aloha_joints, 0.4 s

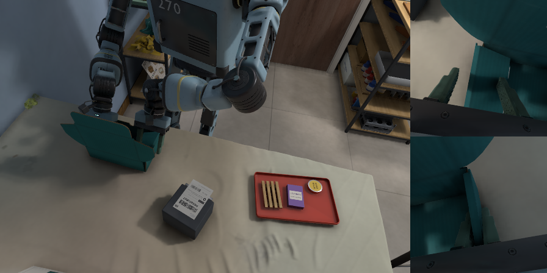R joints 25 18 -40 96 6 -63 29, 482 -117 25, 57 14 -81, 25 -97 1, 12. L joints 81 20 -113 104 35 -78 115, 425 82 72, 47 11 -88, 23 -97 0, 64. Torso joints 506. Base. Camera 866 504 863, -58 -28 -77, -50 86 7
[1.422, 0.349, -1.967, 1.819, 0.616, -1.362, 2.004, 0.58, 0.439, 0.309, -0.699, 1.667, 0.104, -1.105, 0.500, 0.11, 0.506, 0.000, 0.000, 0.000]

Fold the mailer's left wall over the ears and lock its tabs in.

[1.356, 0.306, -2.036, 1.738, 0.442, -1.366, 2.093, 0.30, 0.433, 0.303, -0.703, 1.658, 0.091, -1.087, 0.507, 0.10, 0.506, 0.000, 0.000, 0.000]
